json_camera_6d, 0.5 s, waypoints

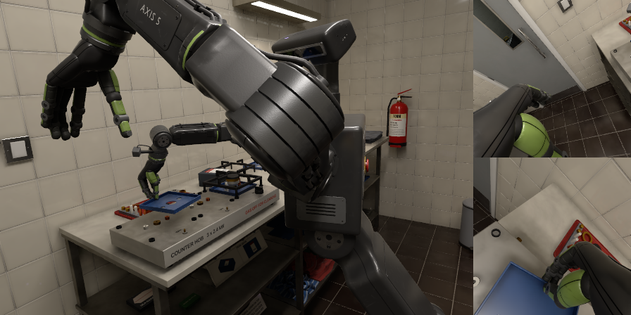R -292 140 1107, 27 96 9, -82 18 55, 0, tips 14 38 123, 23 50 124, 6 51 124, -10 43 56, -22 42 51. L -225 -43 505, 7 97 21, 92 2 -39, 96, tips 15 12 123, 21 -106 124, 4 -106 125, -13 -107 122, -28 -104 102. Base. Camera 1350, -6 -98 -21
{"right": {"position": [-0.292, 0.140, 1.107], "rotation": [-0.509, 0.221, -0.832, -0.816, 0.184, 0.548], "gripper": 0.000, "thumb": [0.014, 0.038, 0.123], "index": [0.023, 0.050, 0.124], "middle": [0.006, 0.051, 0.124], "ring": [-0.010, 0.043, 0.056], "little": [-0.022, 0.042, 0.051]}, "left": {"position": [-0.225, -0.043, 0.505], "rotation": [0.390, -0.222, 0.894, 0.918, 0.023, -0.395], "gripper": 0.096, "thumb": [0.015, 0.012, 0.123], "index": [0.021, -0.106, 0.124], "middle": [0.004, -0.106, 0.125], "ring": [-0.013, -0.107, 0.122], "little": [-0.028, -0.104, 0.102]}, "base": [0.000, 0.000, 0.000]}

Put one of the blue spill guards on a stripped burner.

{"right": {"position": [-0.328, 0.174, 1.077], "rotation": [-0.603, 0.210, -0.769, -0.754, 0.162, 0.636], "gripper": 0.000, "thumb": [0.021, 0.079, 0.098], "index": [0.018, 0.031, 0.113], "middle": [0.004, 0.033, 0.111], "ring": [-0.010, 0.044, 0.055], "little": [-0.021, 0.042, 0.051]}, "left": {"position": [-0.226, -0.044, 0.504], "rotation": [0.389, -0.221, 0.894, 0.919, 0.025, -0.393], "gripper": 0.096, "thumb": [0.015, 0.012, 0.123], "index": [0.021, -0.106, 0.124], "middle": [0.004, -0.106, 0.125], "ring": [-0.013, -0.107, 0.122], "little": [-0.028, -0.104, 0.102]}, "base": [0.000, 0.000, 0.000]}
